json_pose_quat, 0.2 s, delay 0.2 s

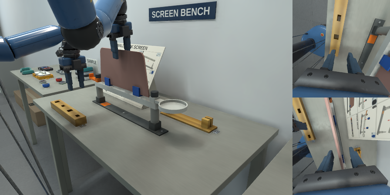R 524 25 272, 13 7 -99, 98 -19 11, 50. L 384 168 147, 0 0 -100, 98 -18 0, 39. Base. Camera -95 -592 387, 74 59 -33, 62 -79 -2
{"right": {"position": [0.524, 0.025, 0.272], "rotation": [0.013, 0.768, 0.637, 0.071], "gripper": 0.050}, "left": {"position": [0.384, 0.168, 0.147], "rotation": [0.000, 0.768, 0.640, 0.000], "gripper": 0.039}, "base": [0.000, 0.000, 0.000]}

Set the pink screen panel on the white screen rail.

{"right": {"position": [0.522, -0.004, 0.348], "rotation": [0.042, 0.772, 0.604, 0.195]}}
